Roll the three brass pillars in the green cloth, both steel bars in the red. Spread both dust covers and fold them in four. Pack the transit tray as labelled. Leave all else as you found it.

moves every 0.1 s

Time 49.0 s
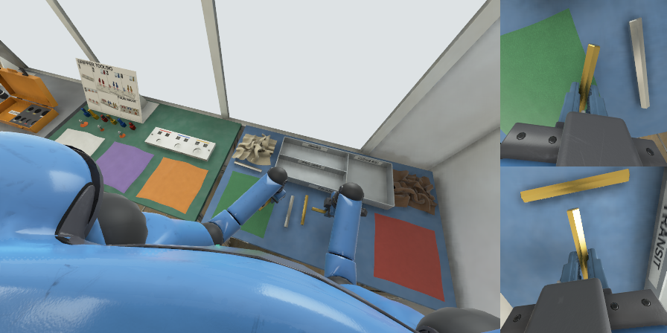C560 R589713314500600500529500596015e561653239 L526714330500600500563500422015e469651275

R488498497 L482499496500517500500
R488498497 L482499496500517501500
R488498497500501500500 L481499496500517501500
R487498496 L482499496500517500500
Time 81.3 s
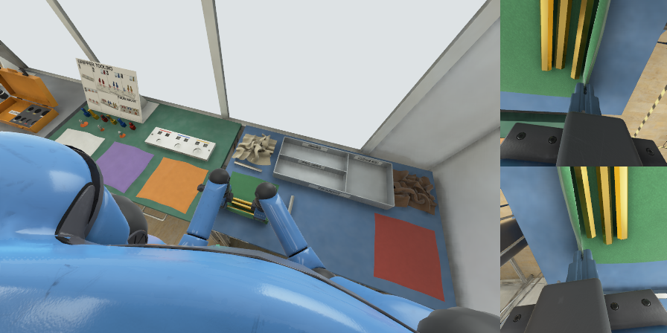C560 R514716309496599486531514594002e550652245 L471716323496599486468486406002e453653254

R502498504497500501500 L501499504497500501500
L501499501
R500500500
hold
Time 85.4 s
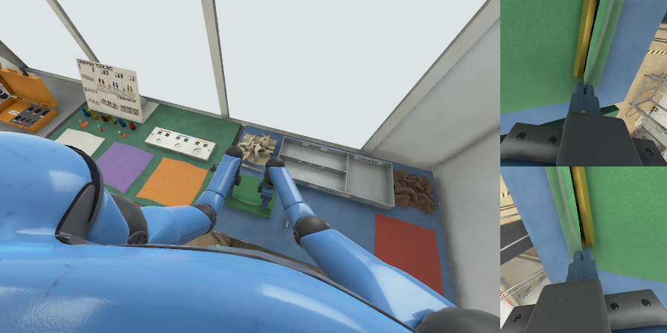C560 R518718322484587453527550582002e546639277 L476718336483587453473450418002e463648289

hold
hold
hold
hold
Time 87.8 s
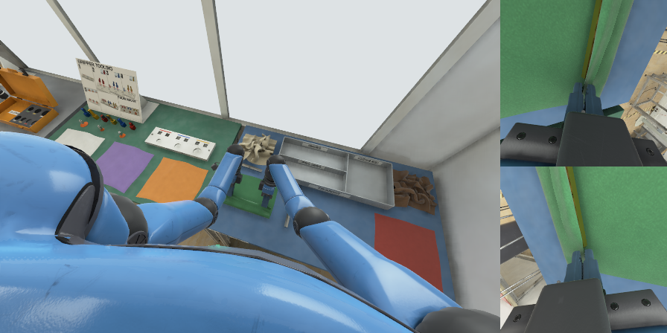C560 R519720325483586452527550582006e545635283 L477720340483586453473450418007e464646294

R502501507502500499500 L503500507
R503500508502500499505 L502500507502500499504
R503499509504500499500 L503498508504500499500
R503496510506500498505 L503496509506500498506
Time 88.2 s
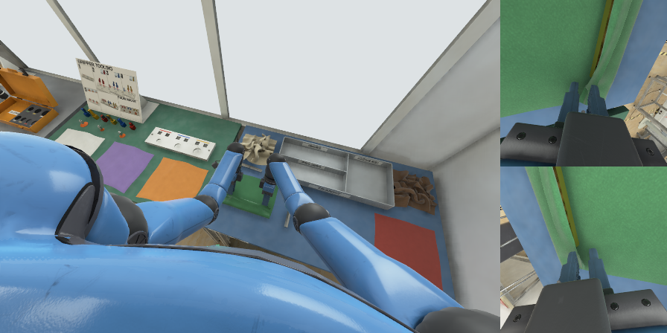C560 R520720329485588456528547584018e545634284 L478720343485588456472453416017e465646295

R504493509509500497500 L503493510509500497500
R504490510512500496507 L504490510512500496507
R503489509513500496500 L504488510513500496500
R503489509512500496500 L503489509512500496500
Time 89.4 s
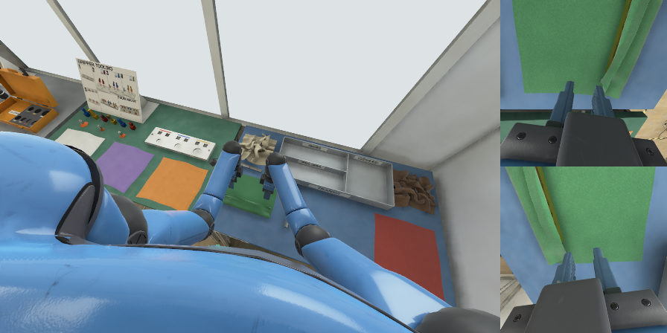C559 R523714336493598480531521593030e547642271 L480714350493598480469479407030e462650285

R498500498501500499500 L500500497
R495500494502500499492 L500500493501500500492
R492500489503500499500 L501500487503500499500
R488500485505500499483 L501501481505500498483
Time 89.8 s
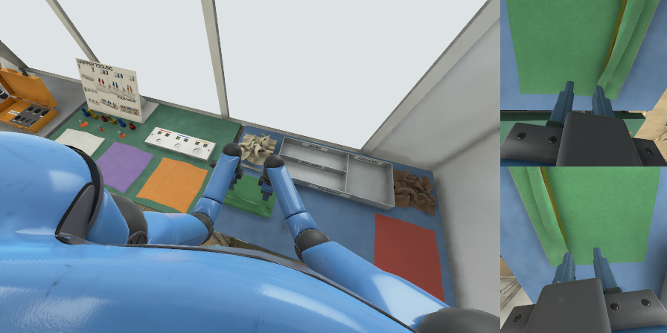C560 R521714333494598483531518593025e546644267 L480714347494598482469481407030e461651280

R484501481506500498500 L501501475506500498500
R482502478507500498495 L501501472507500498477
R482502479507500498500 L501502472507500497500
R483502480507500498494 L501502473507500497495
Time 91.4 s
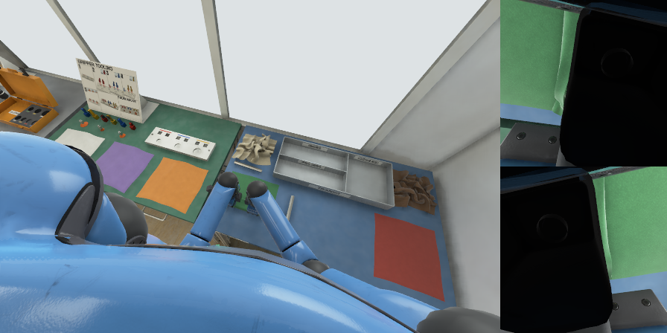C560 R508719319500600500532500595000e546651249 L481719327500600499468499405000e452653254

hold
R500502500 L500502500
R500502500 L500502500
R500502500 L500502500
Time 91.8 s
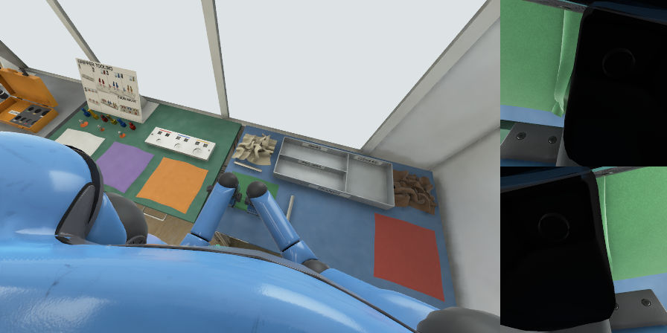C560 R508720319500600500532500595000e546651249 L481720328500600499468499405000e452653254

R500502500 L500502500
R500503500 L500502500
L500502500
R500502500 L500502499
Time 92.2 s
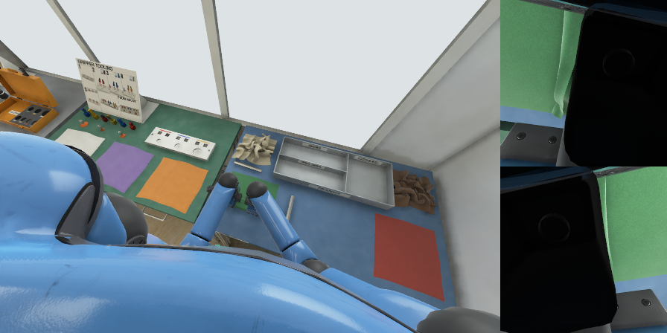C559 R508721319500600500532500595000e546650249 L481721328500600500468499405000e452653254

L500503499
R500500500 L500500500
hold
hold
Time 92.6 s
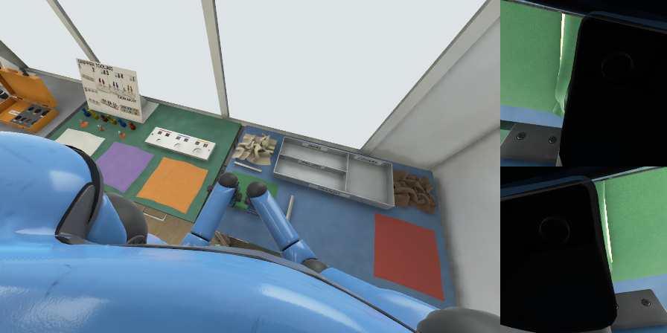C559 R508720319500600500532500595000e546651250 L482720328500600500468500405000e452653255

hold
hold
hold
hold
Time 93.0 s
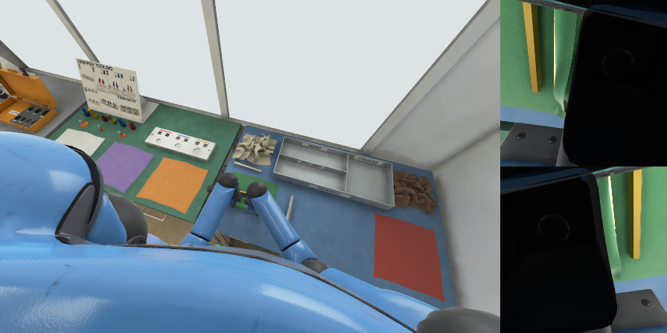C560 R508720319500600500532500595000e546650249 L481721328500600499468499405000e452653254

hold
hold
hold
hold
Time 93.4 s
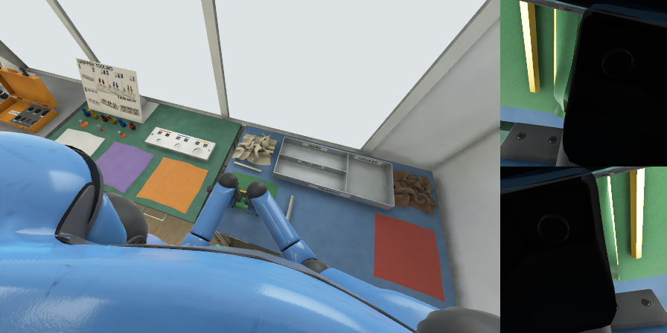C559 R508721319500600500532500595000e546650249 L481721328500600499468499405000e452653254

hold
hold
hold
hold
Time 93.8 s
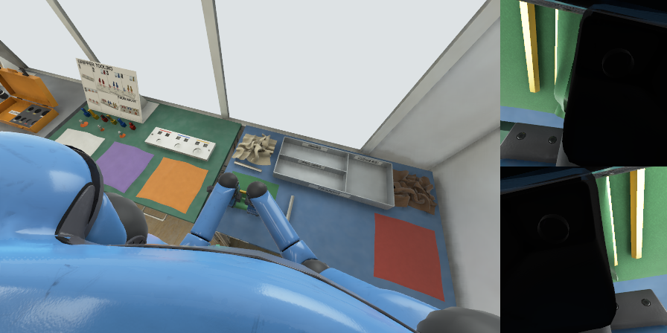C559 R508721319500600500532500595000e546650249 L481721328500600499468499405000e452653254

hold
hold
R500498500 L500498499
R500496500 L500496499
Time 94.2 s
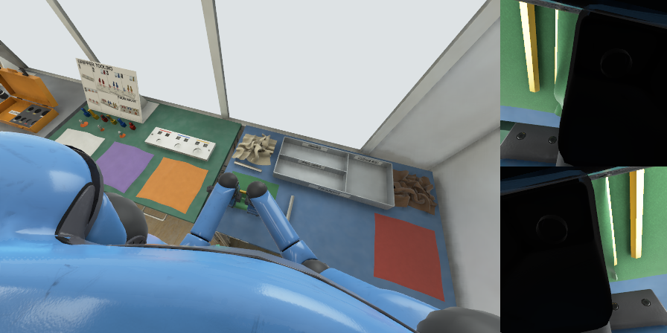C560 R508720319500600500532500595000e546650249 L481720327500600499468499405000e452653254

R500494500 L500494500501500500500
R501492501 L501492502
R503492506 L503492507
R504494514 L505494514
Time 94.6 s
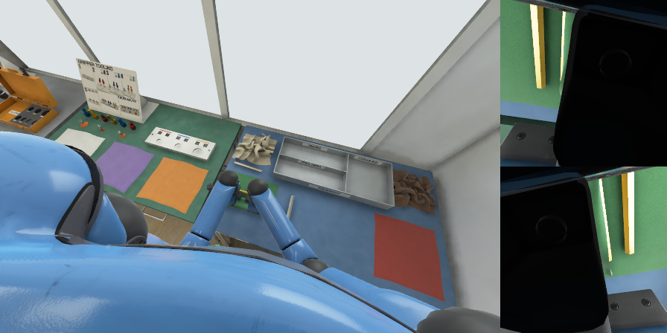C559 R509717321500600500532500595000e546650250 L482717330500600500468500405000e452653255

R507497523 L507497523
R509499529 L509499529
R511501532 L510500532
R511501532 L510501531
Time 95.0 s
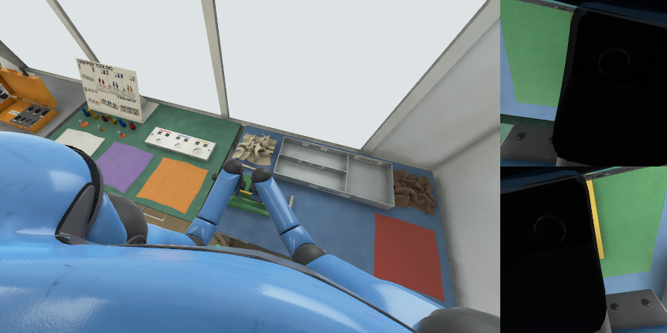C560 R513717333500600500532500595000e544647259 L486717342500600500468500405000e457653266

R510501529 L510501529
R509502525 L509502526
R506506518 L506506518
R503509511 L504509511
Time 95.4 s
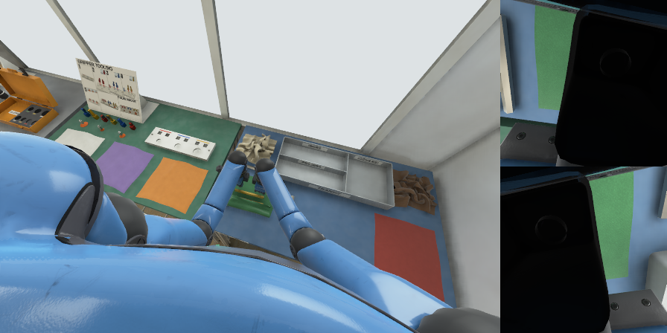C560 R516719343500600500532500595000e543643269 L490719352499600500468500405000e461652277

R502511505 L501511504
R501511501 L500511501
R500508498 L500508498
R499504497 L500504497
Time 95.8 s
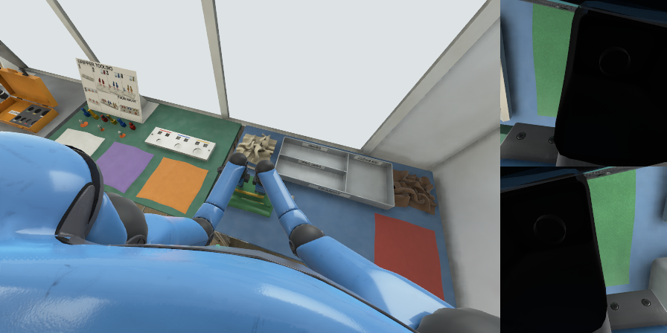C560 R517723344500600500532500595000e542641272 L490723352500600500468500405000e462651279

R498501495 L498502495
R497500494 L498500494
R497500492 L498499493
R498500492 L497499492
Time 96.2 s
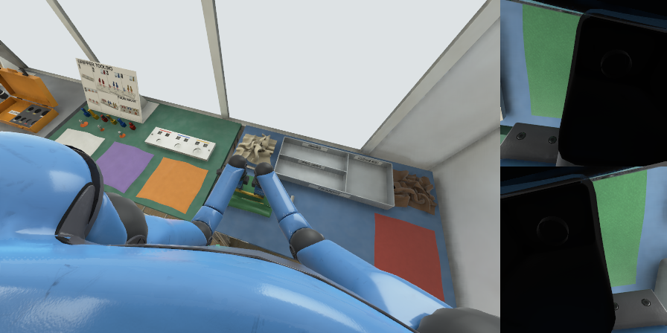C560 R515723341500600500532500595000e542643269 L489723350500600500468500405000e461652276

R498499493 L497500492
R497500492 L498500493
R497500492 L498500492
R498500492 L497500492
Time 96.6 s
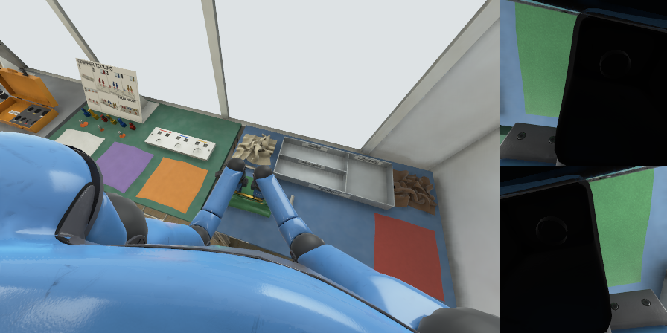C560 R514723338500600500532500595000e543644266 L488723346500600500468500405000e459652273

R498500493 L497500493
R498500492 L497500492
R497499493 L498500492
R497500493 L498500493
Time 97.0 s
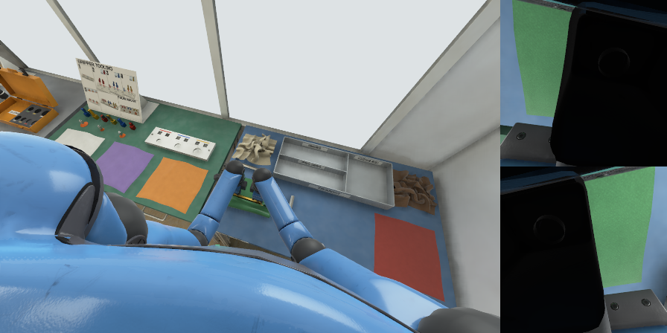C560 R513723335500600500532500595000e543646263 L487723343500600500468500405000e458653270

R498500495 L498500495
R499500496 L499500497
hold
hold
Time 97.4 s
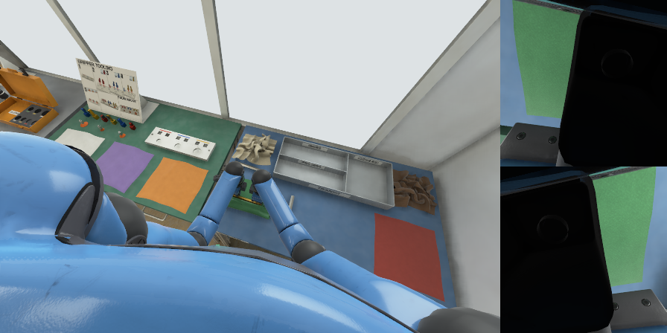C560 R513723333500600500532500595000e544646261 L486723342500600500468500405000e457653268

hold
hold
hold
R501500502 L500499501
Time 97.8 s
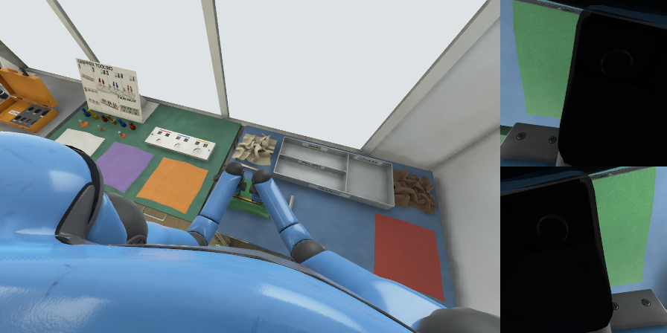C560 R513723333500600500532500595000e544646262 L486723342500600500468500405000e458653268

R501500504 L501500504
R502500508 L503500507
R503500510 L503500509
R503501509 L503501509
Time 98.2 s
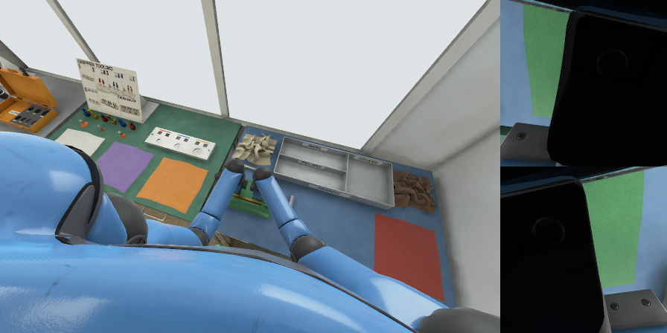C560 R514724337500600500532500595000e543645264 L487723346500600500468500405000e459653271

R502501506 L502502507
R502502503 L501502503
hold
hold
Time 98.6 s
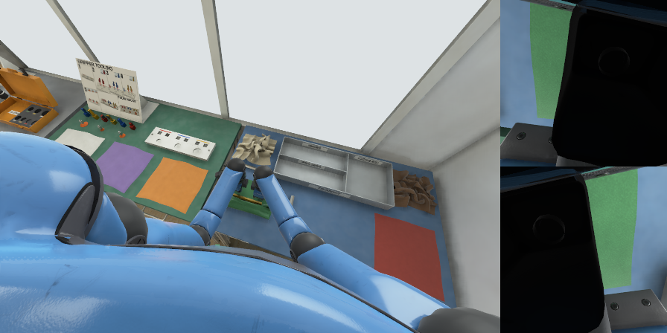C560 R515724338500600500532500595000e543644266 L488724347500600500468500405000e459652273

hold
L500500500
hold
hold
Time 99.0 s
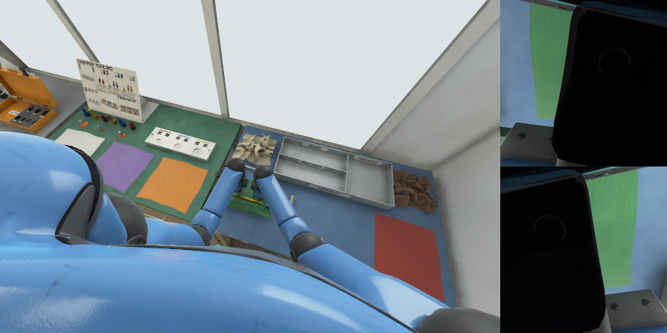C560 R515724338500600500532500595000e543644266 L488724347500600500468500405000e459652273

hold
R500501499 L500500500
L500501500
R500501500
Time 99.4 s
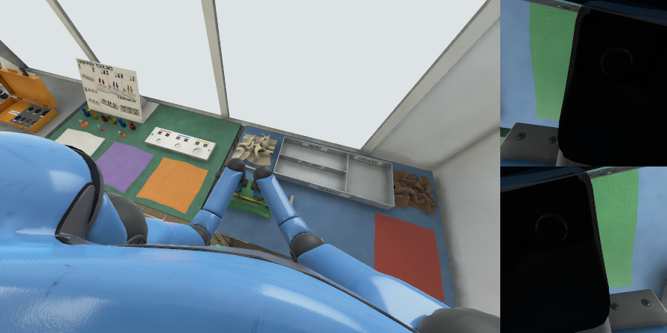C559 R515725338500600500532500595000e543644266 L488725347500600500468500405000e459652273

R500502500 L500501500
hold
L500501500
R500501501 L501501501
R501501503 L501501502
R502501504 L501501504
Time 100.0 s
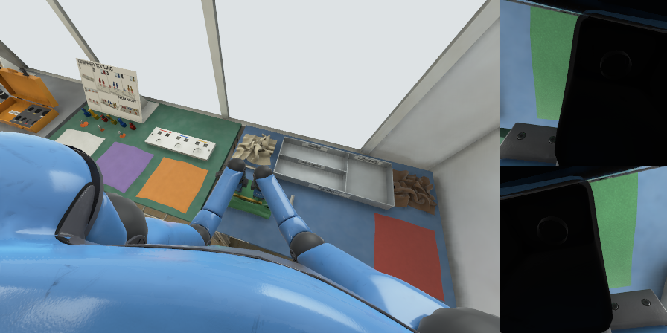C559 R515725339500600500532500595000e543644267 L488725348500600500468500405000e460652274

R502502505 L502501506
R502501506 L502501507
R502501507 L502501506
R502502507 L502501506
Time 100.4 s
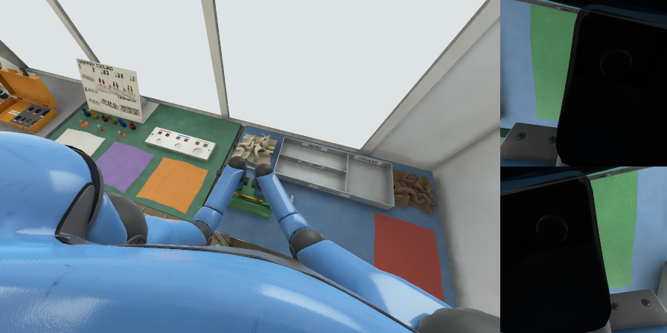C559 R515725341500600500532500595000e542643270 L489725350500600500468500405000e461652277

R502502506 L502501507
R503502506 L502501507
R503501506 L502501507
R503501506 L502501507
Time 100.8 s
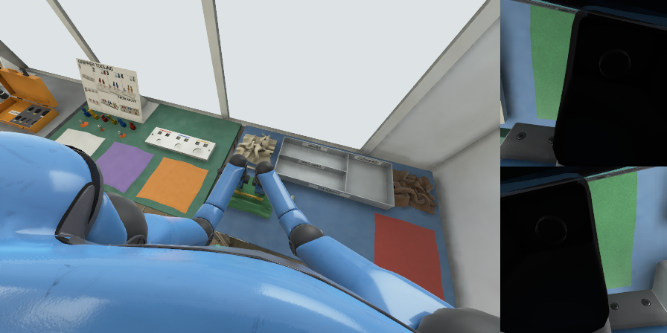C559 R516725344500600500532500595000e542641272 L490725353500600500468500405000e462651279

R502502506 L502501506
R502501505 L501500504
R501501503 L501501503
hold
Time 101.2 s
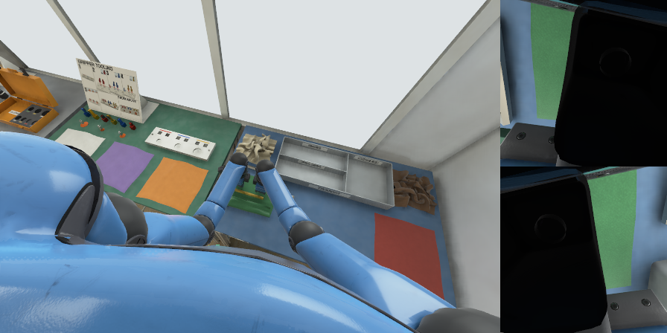C559 R517725345500600500532500595000e542640274 L490725354500600500468500405000e462651281

hold
hold
R500499501 L500498500
R500495501500500500513 L500495500500499500513
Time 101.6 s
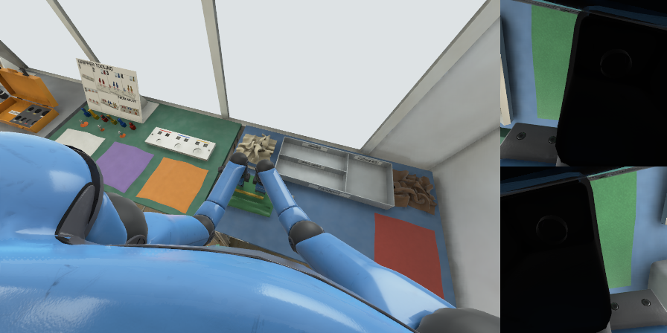C559 R517724345500600500532500595000e542640274 L490724354500600500468500405000e462651281

R500489500 L500489500
R501485498500500500522 L499485499500500500522
R501485494 L496485496
R502488489500500500518 L492487491500500500514
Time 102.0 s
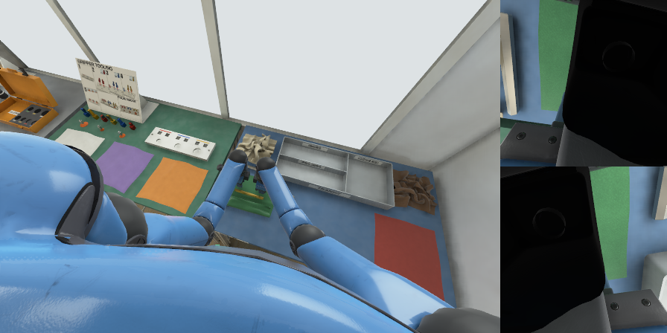C560 R517719344500600500532500595022e543642271 L490719353500600500469500405022e461651279

R503492482 L486492486
R504496476500500500506 L481496481500500500506
R505498472 L478498478
R505499471500500500508 L478499478500500500508
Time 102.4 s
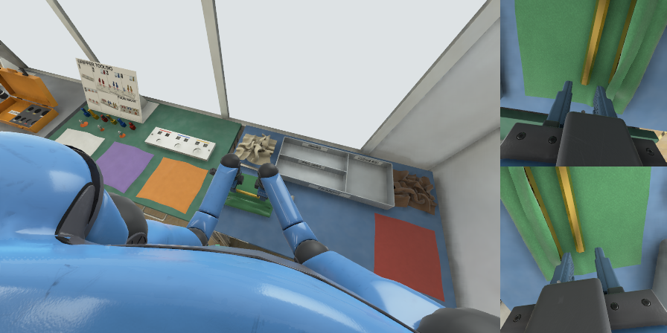C560 R519716335500600500532500595034e546647260 L482716346500600500469500405034e457653270

R505500472 L479500479
R505502475 L480501481
R504505482 L485504486
R502507488 L491507491
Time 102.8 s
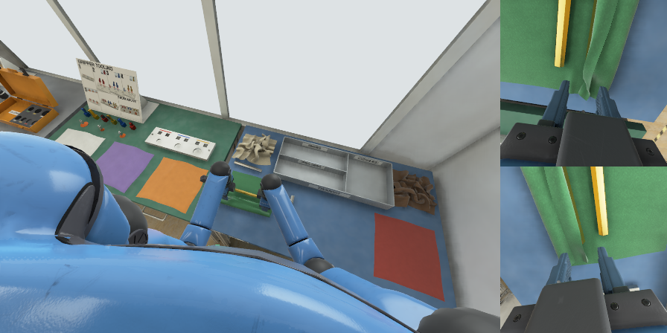C559 R521717324500600501532500595042e550651250 L474717338500600501469501405042e454654261

R501506494 L495507496
R500505499 L498505499
L500503500
hold
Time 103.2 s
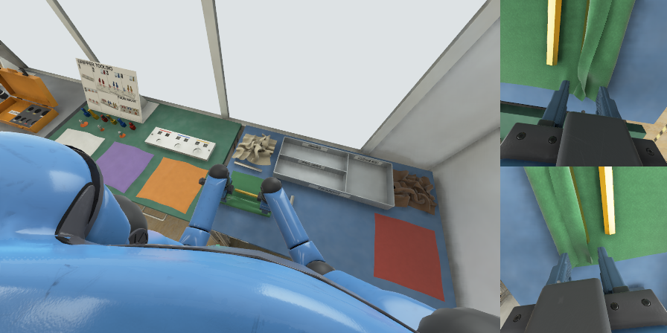C560 R521719323500600500532500595042e550651248 L472719337500600500469500405042e454653259

hold
hold
hold
R500502500 L500501500
R500504501500500500496 L500503501500500500493
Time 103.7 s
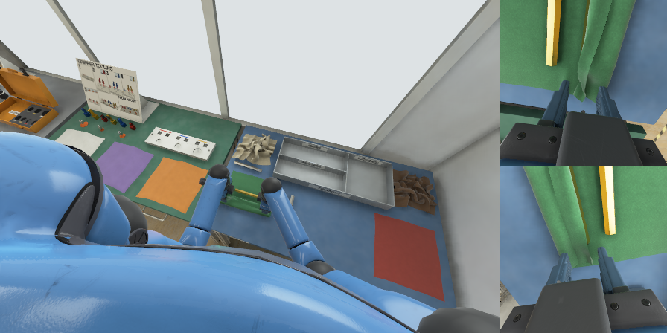C560 R521720323500600500532500595042e550651248 L472720337500600500469500405042e454653259

R500505501 L501505501
R501506501 L501507501
R501506501 L500507501
R500505500 L500505502
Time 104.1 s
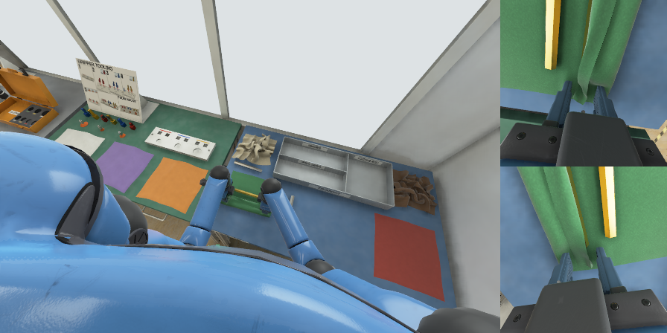C560 R522723323500600500532500595038e550651249 L473723337500600500469500405035e454653260

hold
R500501500
R500500500500500500462 L500500499500500500465
hold
